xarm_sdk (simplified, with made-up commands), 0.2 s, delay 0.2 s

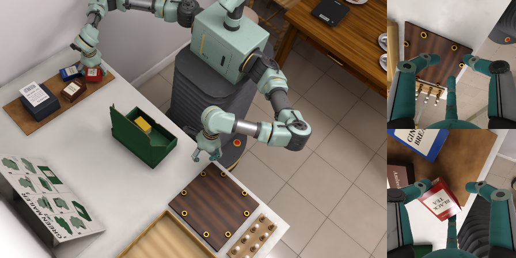R 445 -409 72, -12 -12 -99, -96 25 8, 72, tips 0 -47 147, 31 18 145, -41 25 147. L 454 270 189, 8 4 -100, -62 -78 -8, 47, tips 0 31 146, 27 -16 147, -27 -16 147. Base. Camera 1044 561 1489, -43 -26 -86, -68 73 11
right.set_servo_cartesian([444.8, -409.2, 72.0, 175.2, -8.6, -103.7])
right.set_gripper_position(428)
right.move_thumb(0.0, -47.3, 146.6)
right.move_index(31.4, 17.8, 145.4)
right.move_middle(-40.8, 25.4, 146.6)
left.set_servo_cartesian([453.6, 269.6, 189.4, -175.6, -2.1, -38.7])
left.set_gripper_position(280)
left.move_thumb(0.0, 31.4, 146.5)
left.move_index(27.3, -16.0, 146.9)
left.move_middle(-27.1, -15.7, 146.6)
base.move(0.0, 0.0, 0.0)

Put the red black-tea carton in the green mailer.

right.set_servo_cartesian([442.4, -355.1, 138.5, 175.1, -8.5, -110.8])
right.set_gripper_position(322)
right.move_thumb(0.0, -38.2, 145.7)
right.move_index(30.0, 17.5, 145.0)
right.move_middle(-32.0, 14.2, 144.7)
left.set_servo_cartesian([453.7, 269.7, 189.4, -175.7, -2.2, -38.7])
left.set_gripper_position(281)
left.move_thumb(0.0, 31.8, 146.1)
left.move_index(26.9, -16.2, 146.3)
left.move_middle(-27.3, -16.0, 146.7)
